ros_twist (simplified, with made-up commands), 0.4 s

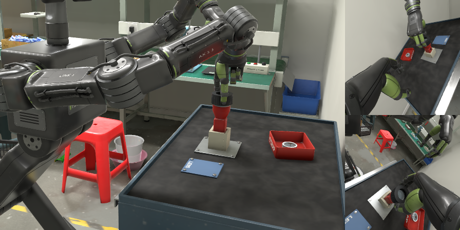R 509 30 153, 2 -1 -100, -36 93 -2, 49, tips 15 15 124, 24 78 126, 6 79 125, -10 43 56, -22 42 51. L 434 244 227, 3 -2 -100, -88 47 -4, 52, tips 15 -13 124, 24 -80 125, 6 -80 125, -10 -40 66, -21 -39 59. Base. Camera 747 -983 458, -33 88 -33, 93 36 3

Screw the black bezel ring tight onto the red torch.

right_twist: {linear: {x: -0.001, y: -0.001, z: -0.017}, angular: {x: 0.00, y: 0.00, z: 0.00}}
right_gripper: {position: 0.034}
right_thumb: {thumb_x: 0.000, thumb_y: 0.000, thumb_z: 0.000}
right_index: {index_x: 0.000, index_y: 0.000, index_z: 0.000}
right_middle: {middle_x: 0.000, middle_y: 0.000, middle_z: 0.000}
right_ring: {ring_x: 0.000, ring_y: 0.000, ring_z: 0.000}
right_little: {little_x: 0.000, little_y: 0.000, little_z: 0.000}
left_twist: {linear: {x: 0.000, y: 0.000, z: 0.000}, angular: {x: 0.00, y: 0.00, z: 0.00}}
left_gripper: {position: 0.052}
left_thumb: {thumb_x: 0.000, thumb_y: 0.000, thumb_z: 0.000}
left_index: {index_x: 0.000, index_y: 0.000, index_z: 0.000}
left_middle: {middle_x: 0.000, middle_y: 0.000, middle_z: 0.000}
left_ring: {ring_x: 0.000, ring_y: 0.000, ring_z: 0.000}
left_little: {little_x: 0.000, little_y: 0.000, little_z: 0.000}
cmd_vel: {linear: {x: 0.000, y: 0.000}, angular: {z: 0.000}}
